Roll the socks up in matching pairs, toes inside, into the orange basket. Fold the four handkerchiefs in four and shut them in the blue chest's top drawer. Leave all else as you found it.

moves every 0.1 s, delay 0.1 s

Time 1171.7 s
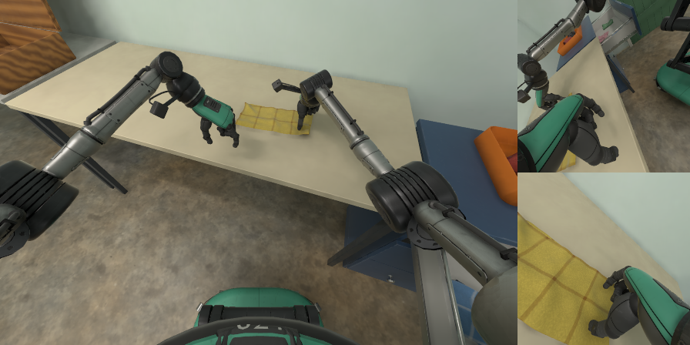C554 R543613395500600501524499597042t515508624i515587626m507543574r490540566l478539559e566570290 L478599351496600506401495514039t515490624i515415625m506456574r490460567l479461560e417564285 E500545

R497507497499495500500
R493506495499490500500
R491506494500487500500
R491506493500487500500
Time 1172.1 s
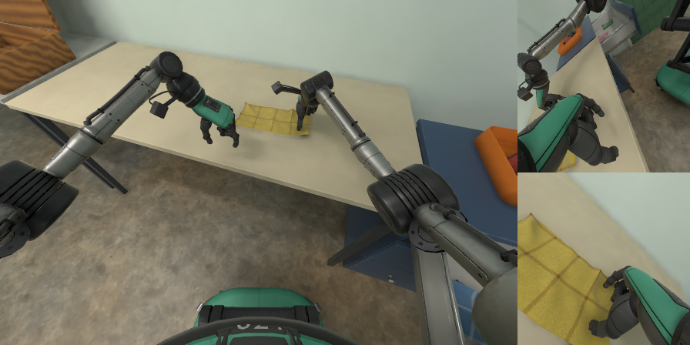C554 R541613394500600501515499599042t514508624i516588626m507543574r490540566l478539559e567571289 L478599351496600506401495514039t515490624i515415625m506456574r490460567l479461560e417564285 E500545

R491506493500487500500i500498500
R491506494500487500500
R491506494500487501500t502497501
R491506493500487501500
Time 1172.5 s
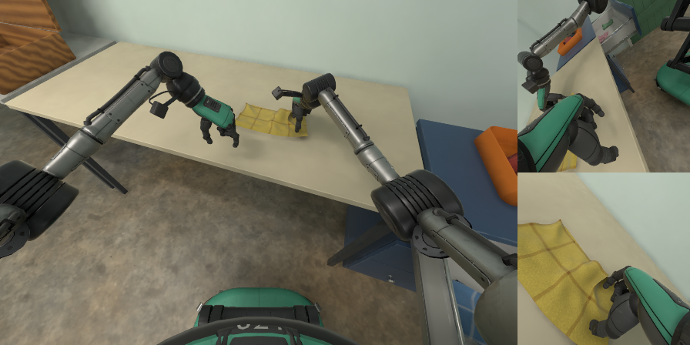C554 R537613392500600501496499600041t514509624i516586625m507543574r490540566l478539559e569573288 L478599351496600506401495514039t515490624i515415625m506456574r490460567l479461560e417564285 E500545

R491506493500487500500t503497500
R490507493500487500500i499500500
R490506493500487500500
R491506493500487501500t504497500
